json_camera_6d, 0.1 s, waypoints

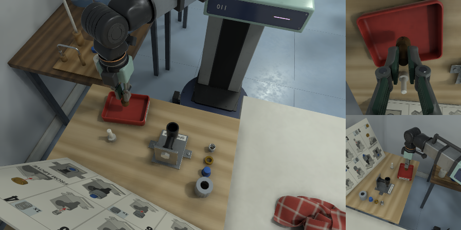R -141 -59 666, -2 54 84, 96 24 -13, 11. Camera 617, 2 -54 -84
{"arm": {"position": [-0.141, -0.059, 0.666], "rotation": [0.277, -0.807, 0.521, 0.961, 0.243, -0.134], "gripper": 0.011}}

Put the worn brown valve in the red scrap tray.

{"arm": {"position": [-0.141, -0.044, 0.689], "rotation": [0.271, -0.809, 0.522, 0.962, 0.238, -0.131], "gripper": 0.010}}
